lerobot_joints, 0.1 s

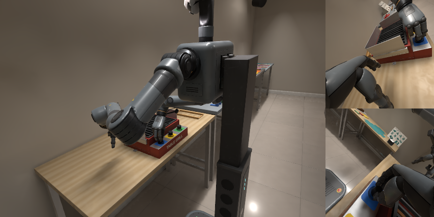R joints 6 28 -51 116 48 -69 -45, 328 20 106, 0 1 -100, -16 99 1, 18, tips 16 27 123, 25 61 125, 6 62 124, -14 43 56. L joints -1 62 -23 118 70 -50 -27, 463 253 168, 0 0 -100, -57 82 0, 96, tips 17 13 122, 29 -105 124, 6 -107 125, -13 -40 66. Torso joints 873. Base. Camera -296 809 656, 57 -75 -33, -81 -58 -6
{"right_j1.pos": 5.8, "right_j2.pos": 28.1, "right_j3.pos": -50.9, "right_j4.pos": 116.2, "right_j5.pos": 47.7, "right_j6.pos": -68.8, "right_j7.pos": -45.2, "right_grip.pos": 19, "right_thumb_x.pos": 16.1, "right_thumb_y.pos": 27.2, "right_thumb_z.pos": 123.0, "right_index_x.pos": 24.8, "right_index_y.pos": 61.4, "right_index_z.pos": 124.6, "right_middle_x.pos": 5.6, "right_middle_y.pos": 62.0, "right_middle_z.pos": 124.4, "right_ring_x.pos": -13.5, "right_ring_y.pos": 42.6, "right_ring_z.pos": 56.4, "left_j1.pos": -0.9, "left_j2.pos": 61.7, "left_j3.pos": -22.9, "left_j4.pos": 117.7, "left_j5.pos": 70.1, "left_j6.pos": -50.4, "left_j7.pos": -27.1, "left_grip.pos": 100, "left_thumb_x.pos": 17.0, "left_thumb_y.pos": 13.2, "left_thumb_z.pos": 121.7, "left_index_x.pos": 28.9, "left_index_y.pos": -104.8, "left_index_z.pos": 123.9, "left_middle_x.pos": 5.6, "left_middle_y.pos": -107.0, "left_middle_z.pos": 124.8, "left_ring_x.pos": -13.1, "left_ring_y.pos": -40.4, "left_ring_z.pos": 66.5, "t1.pos": 873.5, "forward.pos": 0.0, "left.pos": 0.0, "turn_left.pos": 0.0}

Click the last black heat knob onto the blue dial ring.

{"right_j1.pos": 6.0, "right_j2.pos": 28.0, "right_j3.pos": -50.9, "right_j4.pos": 116.4, "right_j5.pos": 47.7, "right_j6.pos": -69.0, "right_j7.pos": -45.0, "right_grip.pos": 3, "right_thumb_x.pos": 25.4, "right_thumb_y.pos": 80.0, "right_thumb_z.pos": 91.1, "right_index_x.pos": 22.8, "right_index_y.pos": 32.0, "right_index_z.pos": 110.2, "right_middle_x.pos": 5.6, "right_middle_y.pos": 35.2, "right_middle_z.pos": 108.7, "right_ring_x.pos": -13.5, "right_ring_y.pos": 42.6, "right_ring_z.pos": 56.3, "left_j1.pos": -1.0, "left_j2.pos": 61.7, "left_j3.pos": -22.9, "left_j4.pos": 117.6, "left_j5.pos": 70.1, "left_j6.pos": -50.2, "left_j7.pos": -27.2, "left_grip.pos": 100, "left_thumb_x.pos": 17.3, "left_thumb_y.pos": 12.7, "left_thumb_z.pos": 121.4, "left_index_x.pos": 29.3, "left_index_y.pos": -106.1, "left_index_z.pos": 123.5, "left_middle_x.pos": 5.6, "left_middle_y.pos": -107.2, "left_middle_z.pos": 124.8, "left_ring_x.pos": -13.3, "left_ring_y.pos": -40.4, "left_ring_z.pos": 66.6, "t1.pos": 874.1, "forward.pos": -0.2, "left.pos": 0.0, "turn_left.pos": 0.0}
